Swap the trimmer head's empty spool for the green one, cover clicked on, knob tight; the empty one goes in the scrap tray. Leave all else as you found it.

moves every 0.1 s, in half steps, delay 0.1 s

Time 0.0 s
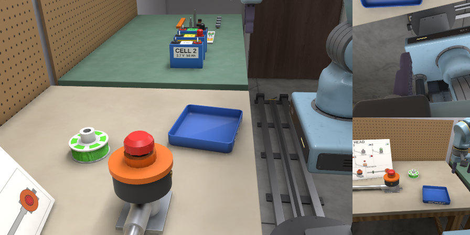C527 R540542438501600500515500599072e610458460

hold
R495500493500508500500
R485502482499518502500
R468506466499536502500
R455508450498558499500
R445510438498570499500
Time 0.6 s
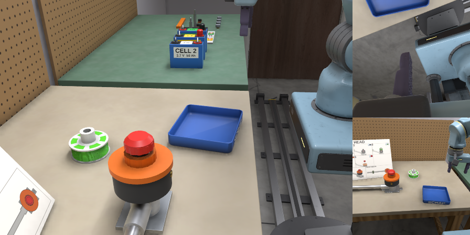C527 R535543433500600500535500594072e606458460

R443510434500572500500
R444510432500574500500
R440510430498578499500
R439510429497580501500
R435510427499582502500
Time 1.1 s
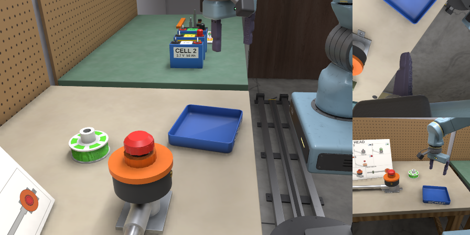C527 R519546414501600500588499548072e585462455

R433510424500586500500
R431512423498588499500
R433512424498588499500
R433510424500586500500
R433512424499586502500
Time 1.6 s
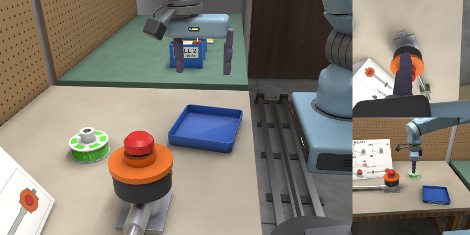C527 R501549393501600500595499468072e565473440

R433512424499588502500
R433510424498586499500
R437510428498578499500
R444510439499570502500
R456506452499558502500
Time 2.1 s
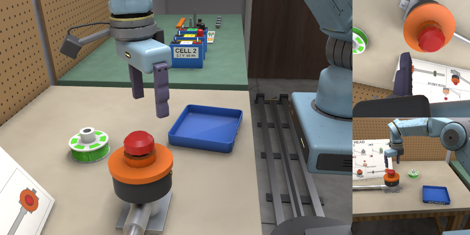C527 R483552373501600500545500410072e551492420

R467506465500540500500
R479502479500524500500
hold
hold
hold
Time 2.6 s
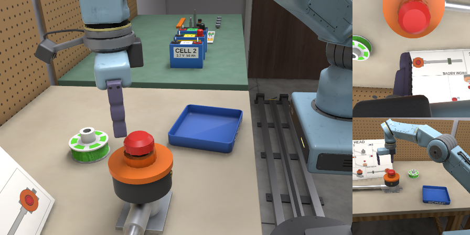C527 R477552366501600500519500402072e544507411

hold
R507508508500500500493
R515518515
R524530523e533456507
R527540526e540458497
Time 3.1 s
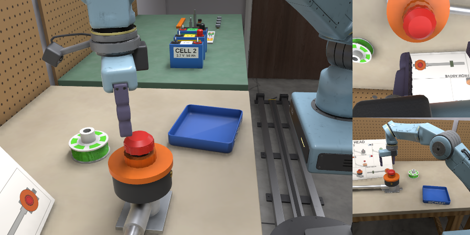C527 R479555368501600500519500402065e546503413

R520542518e529476493
R505538507e512498491
R499536502
R501530498
R503518495
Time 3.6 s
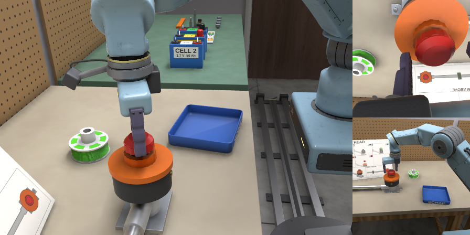C527 R482566371500600500519500402065e551498411

R502510492
R501502494
hold
hold
R500500500500500500460
R500500500500500500460
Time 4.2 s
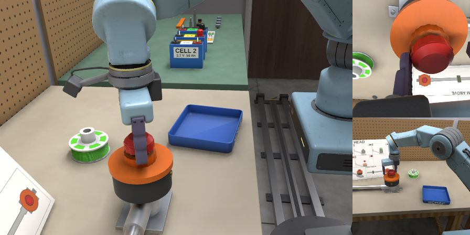C527 R482568370500600500519500402065e551499410

R500500500500500500460
R500500500500500500460
R500500500500500500460
R501500503500500500490
R500500504500500500490
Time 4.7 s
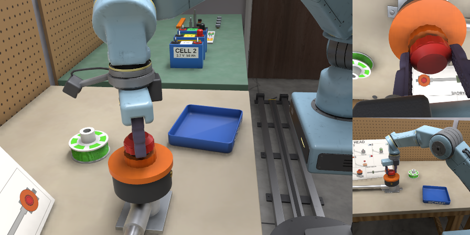C527 R483568370501600500519500402044e551499410

R500500504500500500490
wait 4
R491500500501456503500
R483498497501412503500
R483498493501396503500
R483498490501394503500
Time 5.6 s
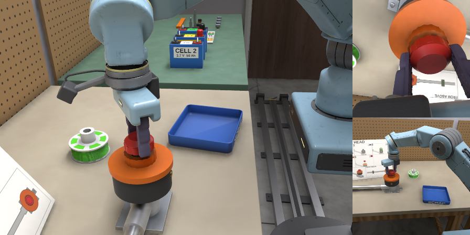C527 R481568369500600500549500413044e549500411

R486498488501396503500
R490498485501394503500
R494498483501396503500
R498498483500394504500
R501498482498396503500
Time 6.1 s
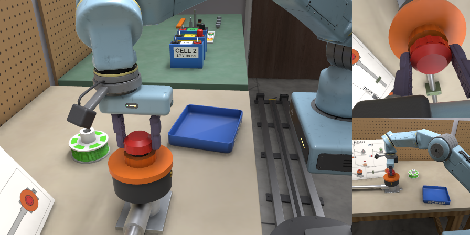C527 R478568364501600500600499493044e543507412

R504498484498394503500
R509498484498390503500
R514498487498392503500
R517498491497390505500
R519498495497388505500
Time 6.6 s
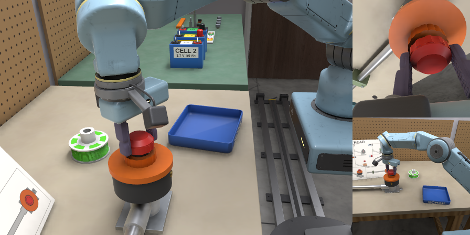C527 R480568359502600501558498581044e541509412

R520498497496388503500
R521498503496386503500
R521498507496386503500
R518498512497388501500e492478539
R516496516497390501500
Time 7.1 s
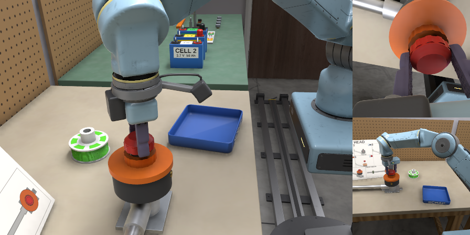C527 R486568359500600501456499590044e542504417

R513496518498392499500
R511496522498394499500
R505496524498394499500
R503496524500394500500
R498496524500398500500
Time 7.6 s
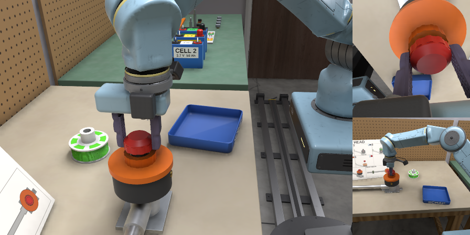C527 R489568364500600500400500507044e540500426

R494496524499400502500
R490496522499402502500e480510532
R487496520499406502500e479514530
R486496517499406502500e482514524
R482496515499406502500e473524528
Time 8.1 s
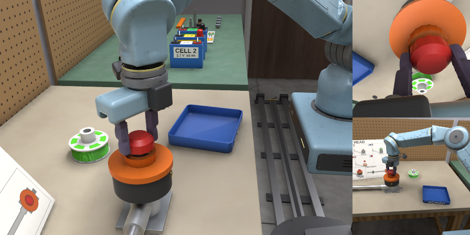C527 R487568368501600500436501423044e535502433

R482496513499410502500e464538532
R484496512499428502500e470532525
R491496509497464501500
hold
hold
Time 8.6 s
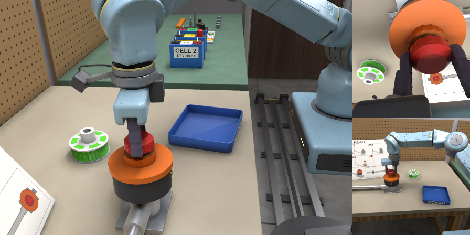C527 R484568369500600501501501400044e529509437

R501498503500500500500
hold
hold
hold
R500500500500500500500
hold
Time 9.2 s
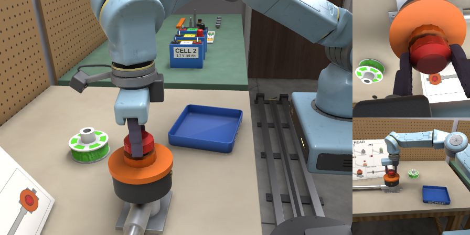C527 R484568369500600501502501400044e529510437

hold
hold
hold
R502500501500500500517
hold
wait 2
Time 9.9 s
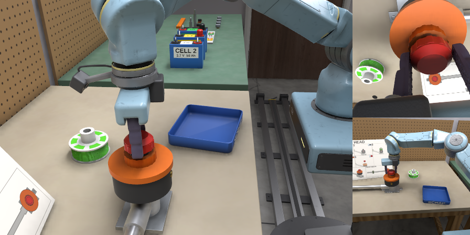C527 R484568369500600501502501400053e529510437

hold
hold
R503498504498514499500
R505498512497536501500
R512500511499560502500e513474510
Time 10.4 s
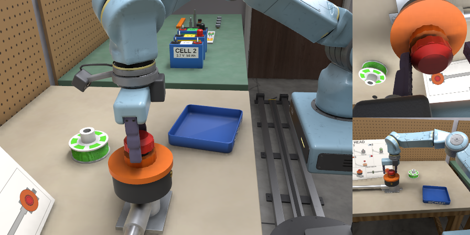C527 R484567370501600500494500400061e529509437

R519502499500580500500e532460483
R523500488501592498500e546452462
R519498486499598497500e539462462
R516498484498598499500
R512498479500598500500
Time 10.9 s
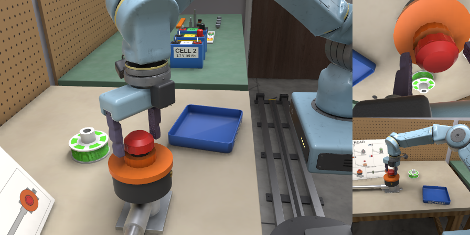C527 R489568369500600500423500437061e537500433

R509500475501600498500
R505500475501604498500
R500500475501604498500
R496498475500604500500
R489500475500608500500
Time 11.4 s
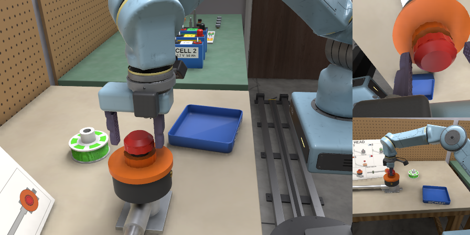C527 R490567362500600500404500529061e541499425

R482500479501610498500
R480502482499612497500
R477502487500612500500
R474500493501614498500e493530476
R470502497499614497500
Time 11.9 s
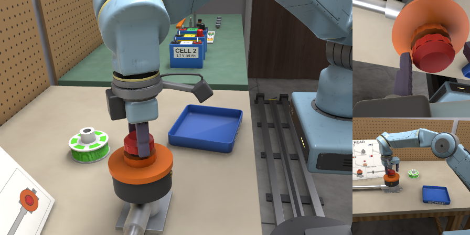C527 R485567358500600500479500598061e543504415

R469502506500614500500
R474498510500614500500
R479500513499610497500
R480502519499608497500
R485500524501608498500
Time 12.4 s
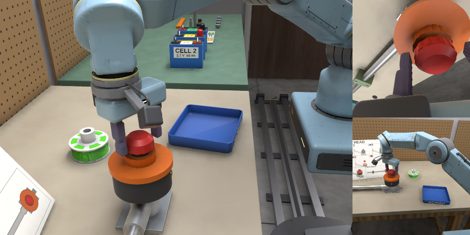C527 R478567360500600500576500565061e541510411

R490498526500606500500
R499500522500592500500
R507500516500572500500
R509500509500544500460
R504498505500520500460
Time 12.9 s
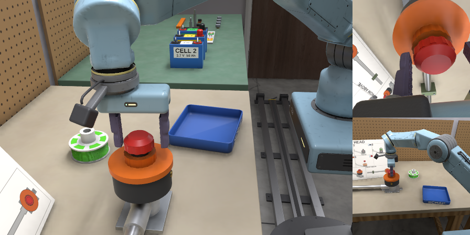C527 R477567365500600500599500488061e544507411

R499500502500504500460
R500502500500500500460
R496500503500500500490
R496500503500498500490
R497500496500474500490
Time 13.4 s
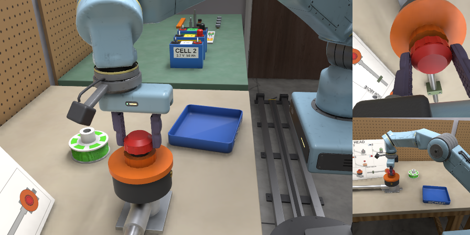C527 R478567365500600500598500483046e545506411

R497500489500432500500
R500500484499404502500
R503500481499394502500
R510500483501392503500
R513500484501390503500
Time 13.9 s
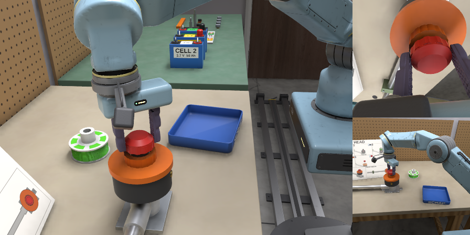C527 R479567361501600500585499553045e543508411

R516500488498390503500e497492514
R520500493498388503500e498484520
R523500497499386502500e500482521
R524500502499388502500
R524500506499388502500
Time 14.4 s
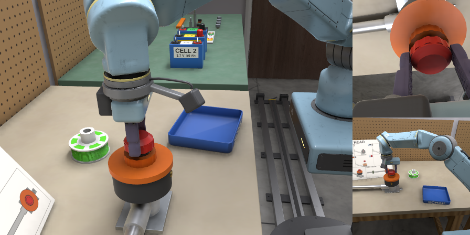C527 R484567358500600500496500600045e542507414

R523500513499388502500
R521500516500388500500
R516500520500390500500
R512500523500394500500
R509500525500394500500
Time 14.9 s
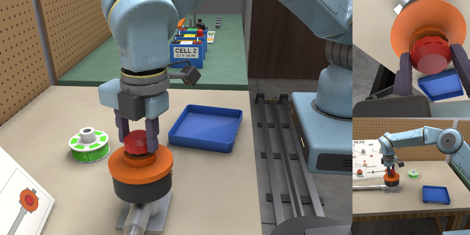C527 R489567361500600500411500546045e542501421

R503500527502394501500
R499500527501396503500
R494500527501398503500e483500534
R489500524501400503500
R486500522501402503500e480512528
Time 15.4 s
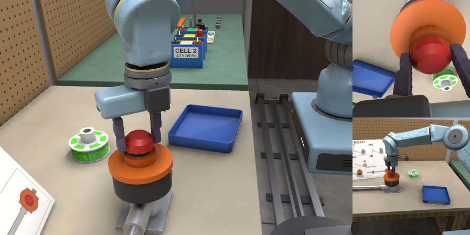C527 R489567367501600499413500450045e538500429

R483500518501402503500e480514523
R482500515501406503500e479518521
R480500512501406503500e467534527
R481500510499414502500e463542530
R486500508499450502500e478526520
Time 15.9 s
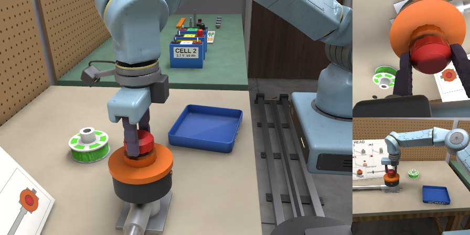C527 R485567369500600501486501401045e532505435

hold
hold
R499500502500500500500
hold
hold
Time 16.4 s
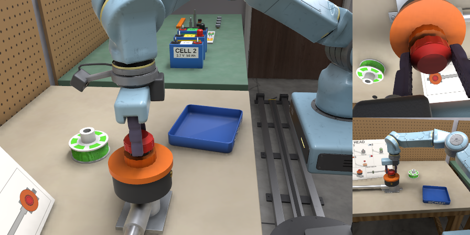C527 R484567369500600500501500400045e529509437

hold
hold
R500500500500500500500
hold
hold
hold
R500500500500500500517
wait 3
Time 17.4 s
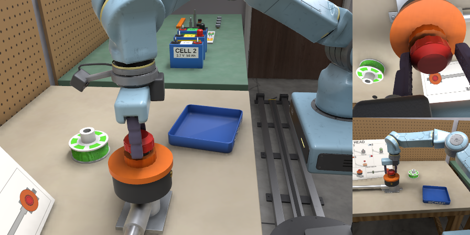C527 R484567369500600500501500400057e529509437

hold
hold
R502500501500508500500
R504500509498528499500
R509500512498550499500
R516500504500574500500e527464492
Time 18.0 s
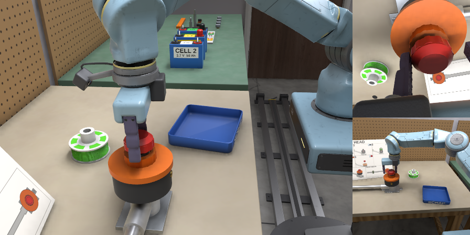C527 R485567370501600500491500400062e529508438

R523500492500590500500e547446464
R522498485500598500500e547454460
R516498484500598500500
R513500480501600498500
R511500476501600498500
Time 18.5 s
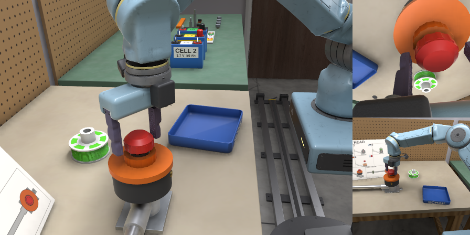C527 R489567369500600500421500439062e538499432

R506500476500602500500
R500500475500604500500
R496498475499606497500
R491500475499608497500
R486500476501610498500
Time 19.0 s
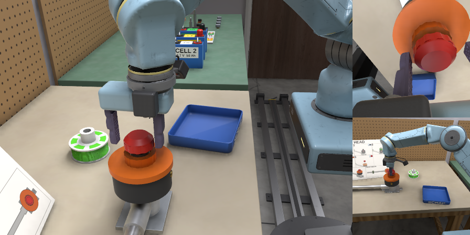C527 R490567362500600500405500532062e542499423

R481502480501614498500
R475502484501618498500
R473500492500616500500
R471502498500616500500
R472500505501616498500
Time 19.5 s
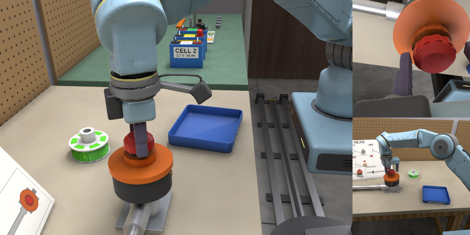C527 R485567357500600500485500599062e543505413

R475500509499612497500
R476500514498610499500
R479500518500608500500e492508502
R484502521501604498500e495502504
R490500526499606497500
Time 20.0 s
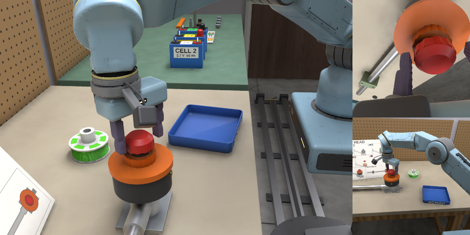C527 R478567360500600500580500560062e542510410

R496498523498600499500
R505500516500576500500
R510502510501550498460
R506498506500524500460
R501500503500506500460
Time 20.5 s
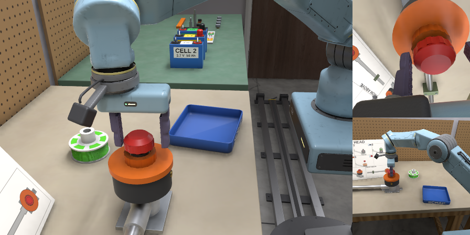C527 R477567365500600500599500485062e544506411

R500502500500500500460
R497502501500498500490
R497502501500498500490
R497502498500482500490
R497500489499442502500
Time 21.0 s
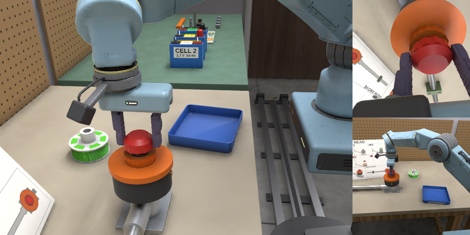C527 R478567366500600500599500483046e545506411

R501500482501408503500
R504500480501394503500
R508500482499392502500
R513500484498390503500
R518500487498388503500
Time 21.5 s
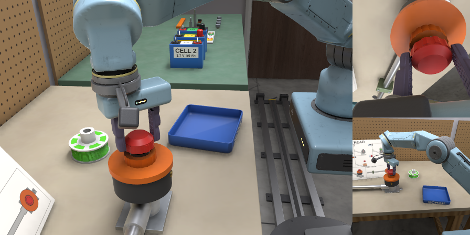C527 R479567361501600500581499558046e542509411

R521500491498390503500
R524500495499390502500
R525500500499388502500
R525500505499388502500
R524500511499390502500e497476535
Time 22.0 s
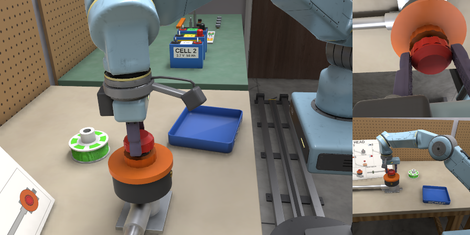C527 R484567358500600500489500599046e543506414

R521500516500390500500
R518500521500390500500
R514500524500392500500
R510500526500394500500
R505500528502394501500
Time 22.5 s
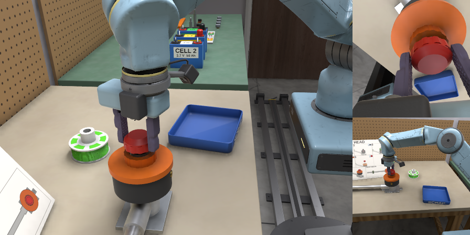C527 R489567361500600499408500540046e542500422

R501500528502394501500
R494500527501398503500
R490500526501400503500
R487500523501400503500e482506529
R482500520500402504500e477514529
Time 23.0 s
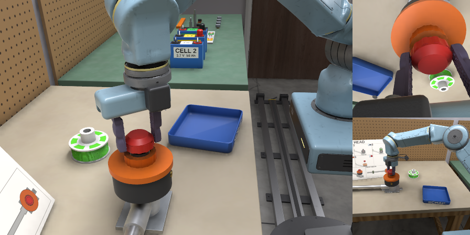C527 R489567367501600500416501446046e539500429

R481502517500404504500e473522528
R479502513498402503500e463536534
R478500511499410502500e458544534
R484500507499444502500e471532523
hold
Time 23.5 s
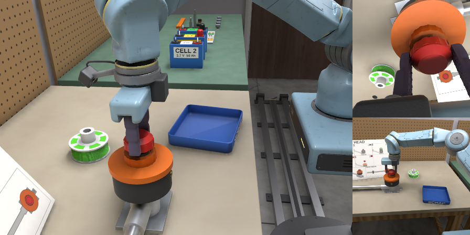C527 R485567369501600501492501400046e530508437

hold
R495500504499500502500
R500500500500500500500
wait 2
R499500502
R499500502500500500515
hold
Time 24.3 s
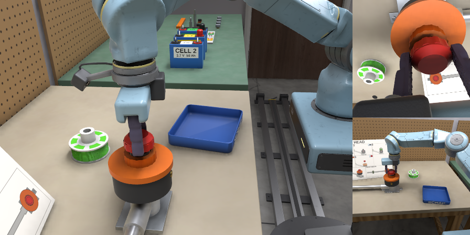C527 R484567369501600501500501400046e529509437

hold
hold
R500500500500502500500
R504500505499518502500
R508500511499540502500
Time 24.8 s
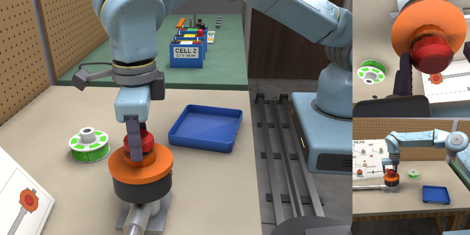C527 R484567370501600501500501400061e529509437

R514500508498564499500e518470501
R519502495499586497500e536456476
R522498485500594500500e546454459
R519498483500598500500e538468464
R516498484500598500500
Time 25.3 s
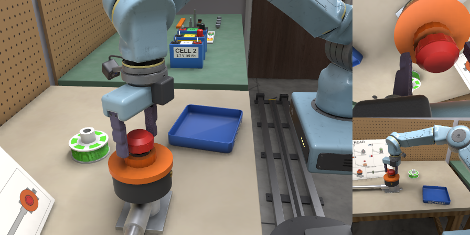C527 R488567370500600500439500421061e536500434

R512500479501600498500
R509500475499600497500
R503500474498602499500
R497500476500606500500
R492500473501608498500
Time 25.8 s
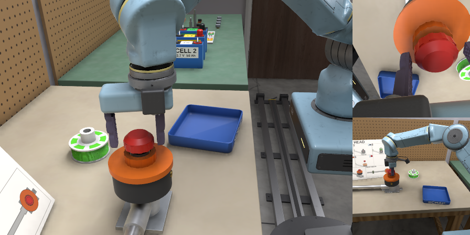C527 R491567364500600499400500504061e541498426

R487500474501610498500
R482500479501612498500
R479500484501610498500
R474502490501612498500
R472502496498614499500
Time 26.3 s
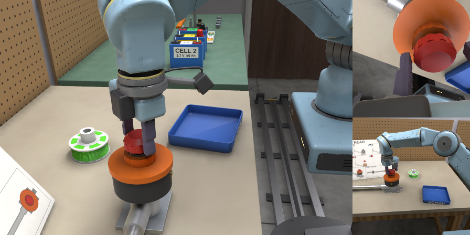C527 R487567358500600500454500589061e543503416

R472500501498616499500
R471500507501616498500e492526489
R475502509501610498500
R479500518500608500500
R484500521500608500500
